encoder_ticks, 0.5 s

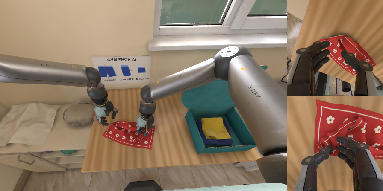R joints 95 12 -124 101 -53 -2 86, 455 -29 49, 0 6 -100, -3 100 6, 10, tips 0 -15 145, 23 13 147, 0 13 146, -23 13 146. L joints 105 31 -126 106 -59 5 -79, 497 173 117, -1 -1 -100, 47 -88 0, 27, tips 0 24 145, 23 -21 146, 0 -21 147, -23 -22 147. Torso joints 832. Base. Camera 135 -4 716, 66 -4 -75, -6 -100 0
3124,2182,637,3200,1442,2026,3027,10,0,-15,145,23,13,147,0,13,146,-23,13,146,3241,2398,616,3260,1374,2105,1150,27,0,24,145,23,-21,146,0,-21,147,-23,-22,147,832,0,0,2048

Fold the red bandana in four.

3232,2160,605,3293,1458,2075,2727,25,0,-22,145,23,21,146,0,21,146,-23,21,146,3211,2453,619,3299,1373,2051,1328,27,0,23,145,23,-21,146,0,-21,146,-23,-21,147,827,0,0,2048
